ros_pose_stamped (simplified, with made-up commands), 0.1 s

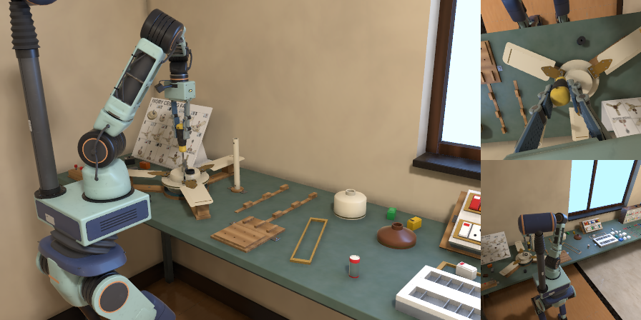R 404 98 257, -4 -1 -100, -15 99 0, 31. Base. Camera -651 -1167 689, 69 65 -31, 67 -74 -3
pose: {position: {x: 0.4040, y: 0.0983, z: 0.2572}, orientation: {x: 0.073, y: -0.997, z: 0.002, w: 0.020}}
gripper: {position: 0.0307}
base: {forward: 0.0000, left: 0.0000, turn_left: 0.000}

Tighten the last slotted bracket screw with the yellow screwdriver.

pose: {position: {x: 0.4037, y: 0.0973, z: 0.2562}, orientation: {x: -0.167, y: -0.986, z: -0.003, w: 0.020}}
gripper: {position: 0.0218}
